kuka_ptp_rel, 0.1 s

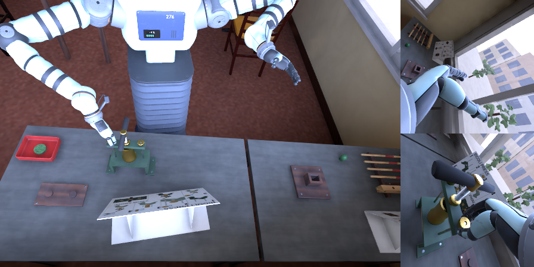R joints 57 77 -83 118 55 -40 58, 419 -243 234, -2 0 -100, 87 49 -2, 19, tips 13 24 104, 20 56 105, 5 55 104. L joints -12 117 15 138 37 -77 -116, 457 361 617, 94 -28 17, -33 -88 35, 81, tips 13 10 103, 18 -89 104, 3 -89 105. Torso joints 376. Base. Camera 954 -74 1094, -52 21 -83, 18 98 13

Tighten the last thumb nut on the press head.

R: PTP_REL {A1 -1.52, A2 -2.75, A3 2.27, A4 1.40, A5 0.45, A6 -12.97, A7 15.84}
R: GRIP(4.1)
L: PTP_REL {A1 -0.22, A2 0.34, A3 0.07, A4 -0.10, A5 -0.06, A6 0.09, A7 0.30}
